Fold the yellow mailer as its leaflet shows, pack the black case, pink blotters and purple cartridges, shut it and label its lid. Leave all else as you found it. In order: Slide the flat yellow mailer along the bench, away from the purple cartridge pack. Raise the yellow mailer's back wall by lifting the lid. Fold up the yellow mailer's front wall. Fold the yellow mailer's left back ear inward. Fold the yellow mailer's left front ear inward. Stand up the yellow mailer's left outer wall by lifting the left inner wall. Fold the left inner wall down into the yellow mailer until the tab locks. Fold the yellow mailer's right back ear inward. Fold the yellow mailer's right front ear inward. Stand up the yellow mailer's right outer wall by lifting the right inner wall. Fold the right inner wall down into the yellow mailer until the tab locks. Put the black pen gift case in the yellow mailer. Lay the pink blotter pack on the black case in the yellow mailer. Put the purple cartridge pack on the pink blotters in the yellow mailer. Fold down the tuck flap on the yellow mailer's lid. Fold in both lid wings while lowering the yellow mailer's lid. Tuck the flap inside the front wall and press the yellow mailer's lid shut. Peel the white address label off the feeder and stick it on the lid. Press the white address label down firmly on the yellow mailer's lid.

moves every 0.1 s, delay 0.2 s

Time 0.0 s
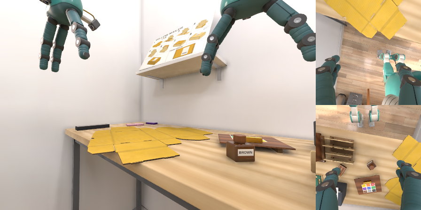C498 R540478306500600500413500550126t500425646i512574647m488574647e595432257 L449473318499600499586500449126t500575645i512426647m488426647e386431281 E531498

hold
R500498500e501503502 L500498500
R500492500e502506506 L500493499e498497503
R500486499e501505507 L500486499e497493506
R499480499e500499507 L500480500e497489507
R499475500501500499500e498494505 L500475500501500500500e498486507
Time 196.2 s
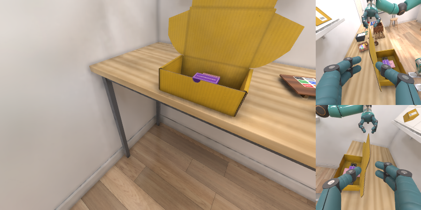C539 R573486333434545560553471580031t500475645i512524647m488524646e595493233 L515488374581544462447529420032t500525645i512476646m488476646e452481326 E534539

Re484510510
Re483509510
Re482509511
Re481507511
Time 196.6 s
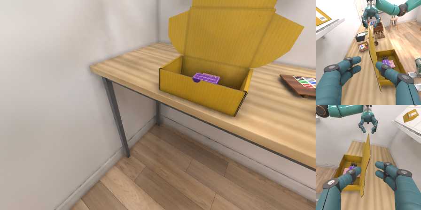C539 R573486333434545560553471580031t500475645i512524647m488524646e589497236 L515488374581544462447529420032t500525645i512476646m488476646e452481326 E534539

hold
R499500500500500500500e493501504
hold
hold
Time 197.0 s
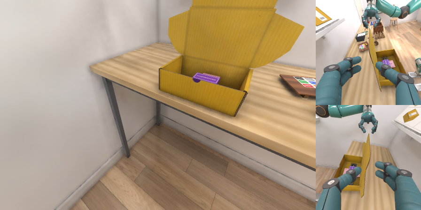C539 R573486333434545560553471580031t500475645i512524647m488524646e584499240 L515488374581544462447529420032t500525645i512476646m488476646e452481326 E534539

R501500500
hold
E492490
E471466
E446436
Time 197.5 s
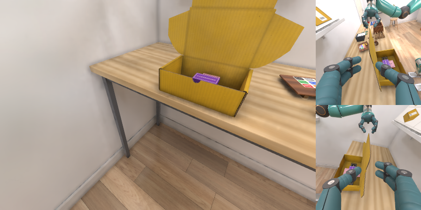C539 R572486333434545560553471580031t500475645i512524647m488524646e584499240 L514488374581544462447529420032t500525645i512476646m488476646e452481326 E534539

E428415
E428415
E447438
hold
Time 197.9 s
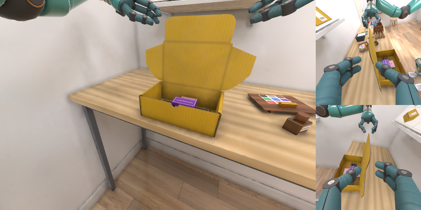C524 R548492345422545544534471589031t500475645i512524647m488524646e579505256 L482494372588544481466529410032t500525645i512476646m488476646e432486311 E521524

hold
hold
hold
hold
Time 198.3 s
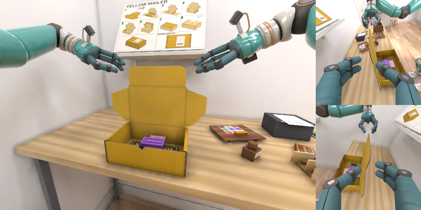C515 R531496350417545533521471593031t500475645i512524647m488524646e574508267 L462498368589544494479529407032t500525645i512476646m488476646e421490300 E513515

hold
R487505504t500501500i500499500m500499500 L513505496t500499500i500501500m500501500
R475511508499500500500t500502500i500498500m500498500 L526510493500500501500t500498500
R471513508t500499500i500499500m500501500 L529513492t500494498i500504499m500504499e506524495
R476509507t500500501m500500501 L525509493t500499500i500501500m500501500e503518495
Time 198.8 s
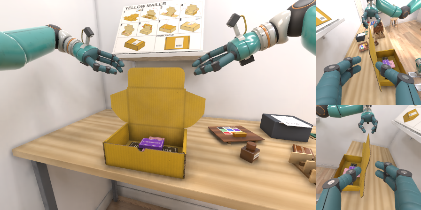C514 R527498351417545533521471593031t500476645i512523647m488523646e571509267 L466499367589545494479529407032t500525645i512476646m488476646e423496299 E513515

R482507505500501500500i500501500m500501500 L518507493e504514497
R488505503t500504500i500496500m500496500 L513505495500501500500t500498501i500502501m500502501
R494503502501500500500t500506500i500495500m500494500 L506503498501501500500t500496501i500503501m500503501
R498501501503500500500t500506500 L502502499502500499500i500504500m500504500
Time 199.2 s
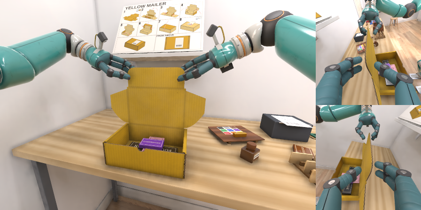C514 R518502354417545533521472594030t500476646i512523647m488523647e567509268 L475503364589545494479529407028t500523645i512478646m488478646e425502298 E513515

R500500500505500499500t500505500i500495500m500495500 L500501499505500499500t500495500i500505500m500505500
R500501499507500498500t500506500i500495500m500494500 L500500499507500498500t500494500i500505500m500505500
R500500499509500498500t500506500i500495500m500494500 L500499499509500498500t500494500i500505500m500505500
R500501498510500498500t500505500i500495500m500494500 L500501499510500498500t500495500i500505500m500505500
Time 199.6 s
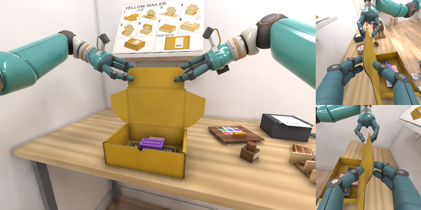C515 R517502354417544535521467592017t500483646i512517647m488517647e567511267 L476504363589545495478534408018t500517646i512482647m488482647e424504296 E513515

R500500498511500498500t500506500i500495500m500494500 L499500499511500497500t500495500i500505500m500505500
R500500498512500497500t500506500i500495500m500494500 L499501498512500496500t500495500i500505500m500505500
R499501495515500496500t500501500i500500499m500494500 L499502495515500496500t500499500i500501500m500505500
R498502493518500496500t500502499i500497499m500499499 L499502493518500496500m500505500
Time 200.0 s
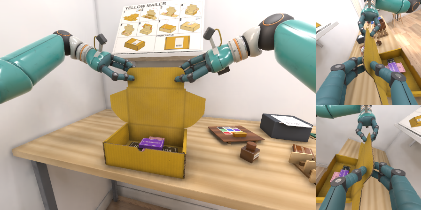C515 R517502354419541542520452586006t500489646i512513647m488510647e567516264 L476504363591542502480548414007t500512646i512487647m488488647e423510293 E513515

R497504489521500496500t500508496i500492496m500496497 L498504489521500495500i500501499m500505500
R496505486524500495500t500514494i500486495m500492496 L497506486524501494500t500496498i500505498m500502499
R496506486525500494500t500516492i500483493m500490495 L497507485525501494500t500489495i500510496m500505497
R497507487525500494500i500482493 L498507487525500494500t500484493i500515494m500508495
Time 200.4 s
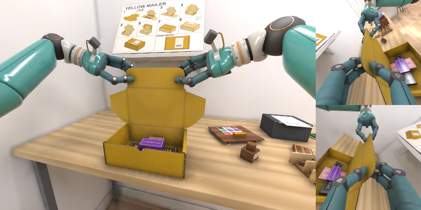C514 R516503350421533552516429569003t500490646i512515648m488505645e567527256 L475504359593533513484571431006t500512646i512485648m488493647e421522285 E513515

R498508489524500494500 L498508489524500494500t500484492i500517493m500509495
R498508491523500494500i500481493 L498508491523501494500t500485493i500518493m500507497
R499510492523500494500 L498509492522501494500t500486493
R499511493523500495500 L498510493522500494500t500487494
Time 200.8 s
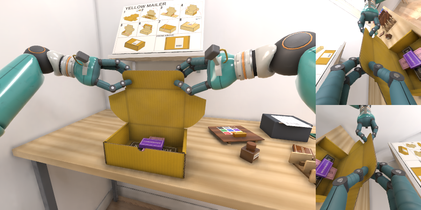C514 R515505345424518562510408539000t500492645i512514647m488504645e566537246 L474507354596519523491592461000t500508645i512485647m488496644e422533276 E513515

R499512495523500494500e494515481 L499511494523500495500m500508496
R500513497523500494500i500485493m500492496e494512483 L499512496524500495500
R500515499525500493500e494510485 L500514499526500494500
R501517501528500493500e492508489 L501515501528500494500i500514495m500509496
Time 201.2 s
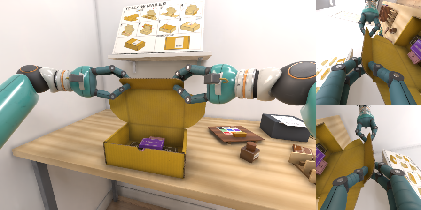C514 R514508342424503565502400506000t500492645i512512647m488504645e564543237 L473510351596503526499600494000t500508645i512487647m488495645e425540268 E513515

R501518502529499493500e488506493 L501517502528501494500
R501518503528500493500i500488495m500490495 L501517503528501493500i500512495m500511495
R501516505526500494500 L502515505526500494500
R502515507523500494500t500513494i500490496m500488495 L502513507523500495500
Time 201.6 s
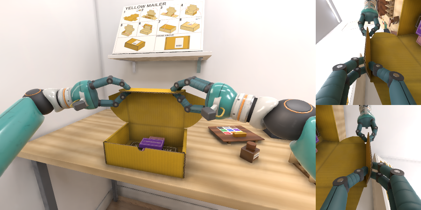C514 R514514342424484562493406466000t500492645i512510646m488506645e560546234 L473516351596484524508594534000t500507645i512490646m488494645e431542267 E513515

R502512510521500495500 L503511510521501495500i500509496m500513494
R502511512518499496500m500486494 L504510512518501496500
R501508509510499497500 L503507509510500498500
R500505504503500499500 L502504504503500500500i500508497m500515493
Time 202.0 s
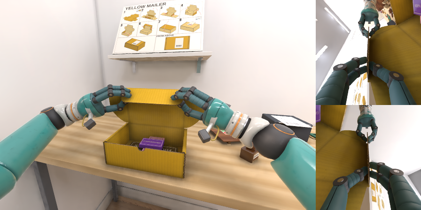C514 R515518345422469555486424437000t500493645i512508646m488507646e555543239 L474520354594469515515576564000t500507645i512491646m488493646e433537273 E513515

Ri500492497m500484493 L501503501
hold
hold
R500499500486499502500t500509496i500495498m500488495 L500498500486501504500t500491496i500505498m500512495
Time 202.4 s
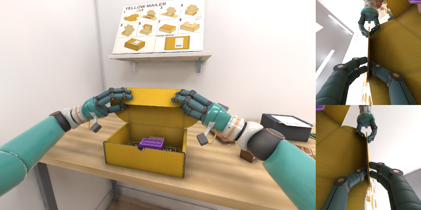C514 R515519346422466553485429432000t500493645i512508646m488508646e555542241 L474521355593466514515571569000t500507645i512491646m488492646e433536274 E513515

R501495498473500504500t500503498i500498499m500496498 L499494498474500507500t500497498i500502499m500504498
R502492496469500506500t500499500i500501500m500501500 L497491497470500508500t500501500i500499500m500499500
R504491496470500507500t500498500i500502500m500502500 L495490497470500508500t500502500i500498500m500498500
R506490497471500507500t500497500i500503500m500503500 L494489498471500507500t500503500i500497500m500497500
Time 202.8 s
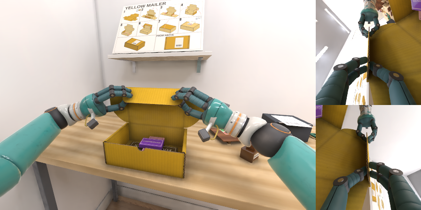C514 R515517345423477559487414450000t500492645i512508646m488509646e559545236 L474519354595476521511585551000t500508645i512491646m488491646e431540269 E513515

R507489496473500507500t500500499i500499500m500499500 L493489499472501505500t500500499i500500499m500501500e488497501
R509488495475500508500t500495500i500503499m500503499 L490488500474501505500t500505500i500496500m500496500
R512488494476499508500t500486500i500514499m500512500 L487487500475501505500t500514500i500486500m500487500
R516488494476499506500t500485501i500518499m500513500 L482488501476501505500t500515501
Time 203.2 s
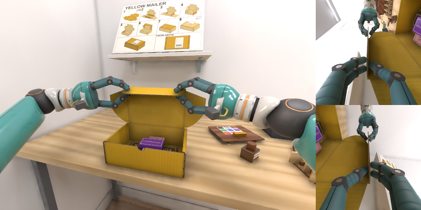C514 R517513343424495565497401489004t500490645i512511647m488511646e569543236 L471515354596494526503599511004t500510645i512488646m488489646e425539269 E513515

R519488494476499505500i500514500 L479488502477501506500i500490500m500489500
R520490494477500505500t500495500i500504500m500505500 L479490503478500506500t500506500
R519493494477501505500i500499501 L481493503478498506500
R516496496478503506500t500499500 L484497503478497505500
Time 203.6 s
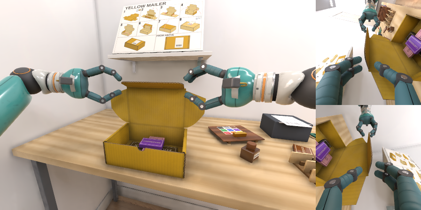C515 R524508340423511563505403523032t500476646i512527646m488523646e578539239 L463510354596511524494597477031t500524645i512475646m488477646e416533274 E513515

R513499498479504506500t500499500m500501500 L487499504478496504500
R512501500479504506500 L489501504479494504500
R513501501479505507500e504492508 L489502505479493504500
R513503502479507507500 L489503505478493503500
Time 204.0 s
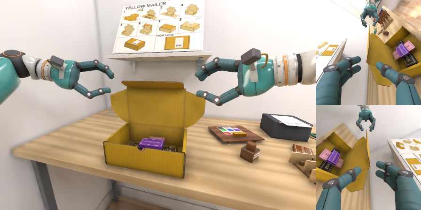C514 R531507339425525561514416552034t500474645i512525647m488525646e583534242 L457509356594525522490584447034t500526645i512475646m488475646e410527277 E513515

R512505502479508507500 L489504505478492502500
R512505504479508507500 L490505505478490502500
R512506505478509508500 L491506506477489502500
R511508506478511508500 L492508507477488502500
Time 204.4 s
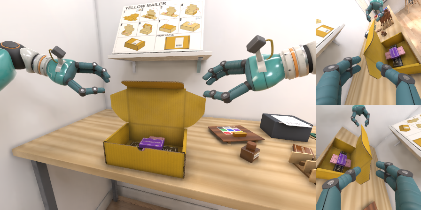C515 R536509340428536559528438573034t500474645i512525647m488525646e584531245 L452510358590536523495563422034t500526645i512475646m488475646e406523279 E513515

R510510507478512508500 L493510507477487502500
R510511509478512508500 L495512507477485501500
R510513510478513508500 L496513508476484501500e503498503
R508515511478515508500 L496515509476483502500
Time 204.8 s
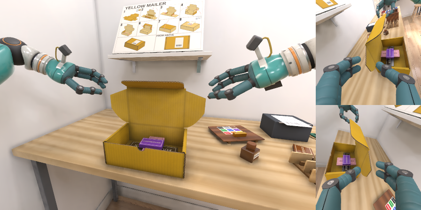C515 R541512343432547556546468583034t500474645i512525647m488525646e584528249 L449514360585546525510533406034t500526645i512475646m488475646e405521280 E513515

R507516511479515507500 L498515508478483502500
R504510507487510504500 L499511505486489502500
L500504501495496501500
hold
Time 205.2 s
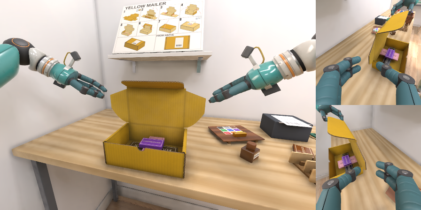C515 R545519347437556554565499576034t500474645i512525647m488525646e583525252 L447520364578557527532501405034t500526645i512475646m488475646e406520282 E513515

R500500500
hold
hold
R487504503499502500500t500502500i500498500m500499500 L513504501500499500500t500499500i500501500
R475507505499505500500t500506499i500495499m500496500 L525507501500498500500t500494498i500505499m500504499
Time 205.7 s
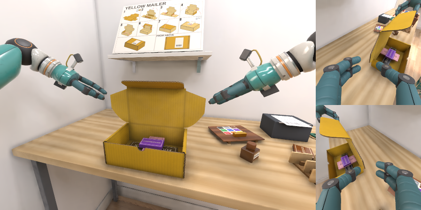C515 R545519347438557554566500575034t500474645i512525647m488525646e583526252 L447521364577558527533500406034t500526645i512475646m488475646e406520281 E513515

R471508505500507499500t500502500i500498500m500499500 L529508501500497500500t500498500i500501500m500501500
R475507503500508499500t500506498i500495499m500495499 L525506500500496500500t500493498i500505499m500505499
R481505502500509500500t500498500i500501500m500500501 L519505500500495501500t500501501i500500501m500500501
R486504500500510500500t500503500i500497500m500497500 L513504499500494501500t500496499i500504499m500503499
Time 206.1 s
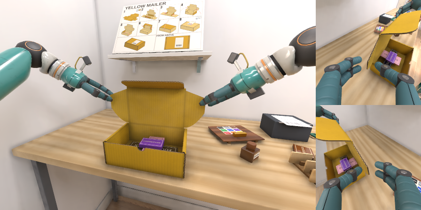C515 R536522349443558558571500570028t500477645i512522646m488523646e576529252 L457523364576558530537500407029t500523644i512477646m488477646e411524281 E513515

R491502499500511500500t500502501i500496500m500496500 L508502499500492500500t500499502i500503501m500503501
R495501498500512500500m500495500 L504501498500489500500t500498501i500504500
R496500496500514500500t500504500i500496500m500495500 L502500497500487500500t500498501i500503501m500503501
R496500495500515499500t500504500i500496500m500501500 L501500497500485500500t500496500i500504500m500504500
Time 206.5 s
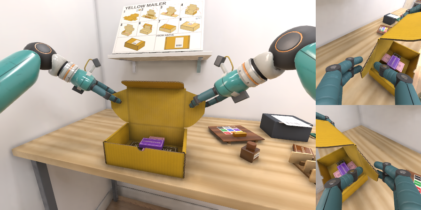C515 R531523349452558566581500559022t500480645i512519646m488520646e571532250 L462525364572558538546500411023t500520645i512481646m488480646e413528278 E513515

R496500495499516499500t500504501i500496501 L501500496500484500500t500496500i500504500m500505500
R496500495499516499500t500504501i500496501 L503500495500483501500t500496500i500505500m500505500
R493500494497516499500t500505500i500495500 L505500493498483502500t500496500i500505500m500499500
R490500493496515499500t500499500i500494500 L507500490497484502500t500496500i500505500
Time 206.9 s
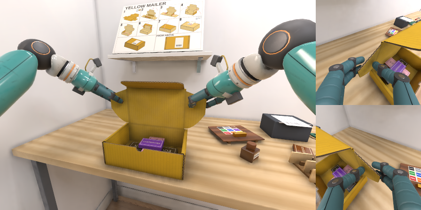C515 R529523348468558575592500539016t500484646i512515647m488520647e565536248 L462525363561559553565500424015t500516645i512485646m488483647e414533272 E513515

R487499494496515499500i500494500 L508500489496485503500t500501500i500505500
R485499494496515499500i500494500m500498500 L509500488496486503500i500505500
R485498495497514499500t500501499i500499499m500498499 L510498490498487502500i500505500
R487499497498512499500t500508497i500496498m500493498 L511499492500488500500i500505500
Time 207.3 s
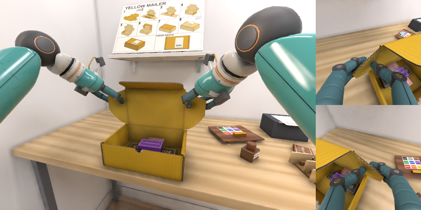C515 R526523345486563577598500517014t500485646i512509647m488524647e556536249 L464525359545564562581500441012t500514645i512490647m488479647e418536271 E513515

R486500499500511500500t500514495i500493496m500487496 L512500493500488500500t500494498i500503498m500506498
R485500500501512500500t500515494i500489495m500483495 L514500493500488500500t500488496i500508496m500511497
R482499501502515500500t500510496i500490495 L516500494502485499500t500484493i500512493m500514495
R479499502504516499500i500486493m500488496 L520500494504484498500t500487494
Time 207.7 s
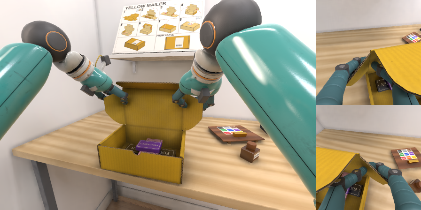C515 R521523344501564577600500499003t500493643i512506646m488520646e548534250 L468525356532565569590500457011t500514645i512491647m488480647e424539269 E513515

R477500502506512499500t500502499i500483491m500488496 L521501493505488498500
R478502501507506499500t500503499i500484494m500489497 L520503491507494498500t500499500
R481507493511501498500 L515507486511499497500
R484511485514498497500i500477492 L509513481513502496500
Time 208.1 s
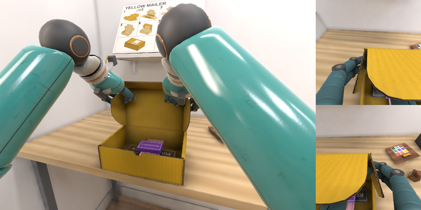C515 R517523344519559579597500477000t500499640i512516649m488517645e540534249 L472525355517560578598501478000t500500639i512482649m488482646e432543265 E513515

R487514484512496497500e512521476 L506515481512504496500
R489515488510495498500 L506516485510506497500
R493514492509494498500i500475490 L505515490509507497500
R495516492508492498500 L503517491508508497500
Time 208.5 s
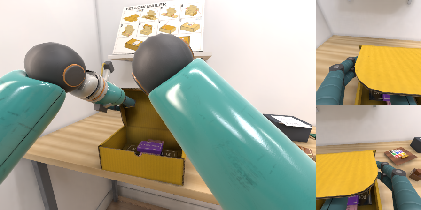C514 R514526339522542588597500476001t500500640i512520650m488516646e544542240 L472527349518543588598500479003t500501640i512478650m488485645e427551250 E513515

R498521489510490498500t500503498 L498522490509511497500
R501527487512488499500m500494498 L495527489511513496500t500497498
R502529488511487499500i500478493 L493529491510513496500i500523492m500506498
R502525490509488499500t500505497i500481494e534508475 L493525493509511496500i500519493
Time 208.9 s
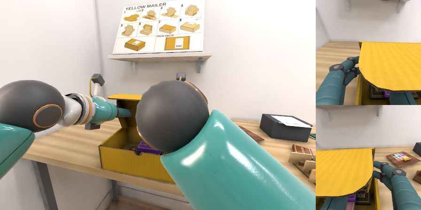C514 R514532334514528595599500485000t500498641i512517649m488514645e554549228 L470533344529529591595500469001t500503641i512482649m488488644e416553234 E513515

R501517495505492499500i500484495 L496517496505507498500t500495497i500516495
R499509499t500507496i500486495 Lt500494497i500514496
Lt500492496m500506498
L502504501499501500500
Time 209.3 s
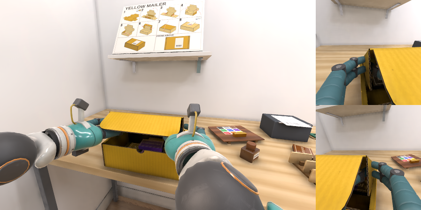C514 R515539330503516599600500497000t500497642i512513648m488514645e563551221 L467540341541517590591500459000t500504641i512486647m488488644e407551228 E513515

Ri500487496
Rt500506497i500490497m500496499
R499504501t500502499i500497499m500499499
R500504501t500499500i500501500m500501500
R501504501t500498500i500502500m500502500
R502503499t500499500i500499500m500499500
